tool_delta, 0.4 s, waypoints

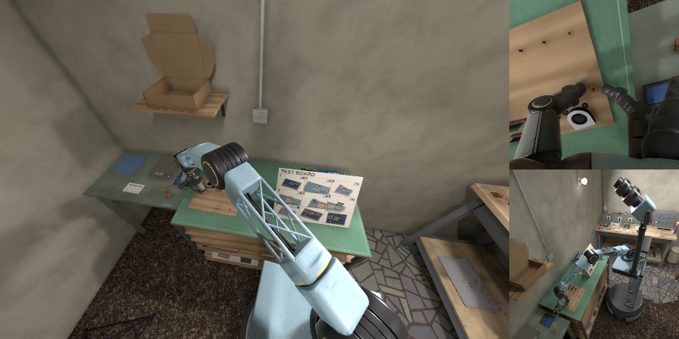R -365 890 629, 0 100 0, -87 0 49, 27, tips 0 -26 176, 30 124 157, 0 24 178, -30 125 157. Base. Head 15 48. Camera 1740, 0 74 67, 100 0 0

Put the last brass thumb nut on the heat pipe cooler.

R499500502500500501488t500508500i500500500m500495500r500499501 B500500501
